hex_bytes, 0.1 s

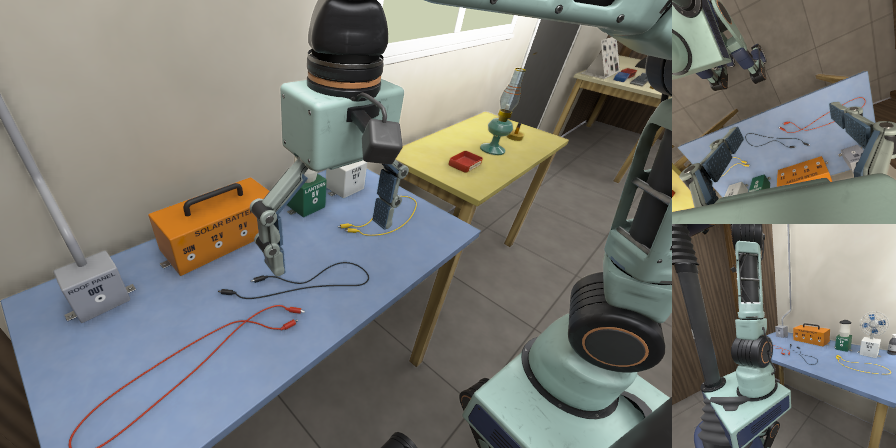R 12 279 321, 0 100 0, -82 0 -58, 138. Base. Camera 680, 3 61 79, 100 -6 0

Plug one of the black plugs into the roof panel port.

80080080080080080000088389E82F
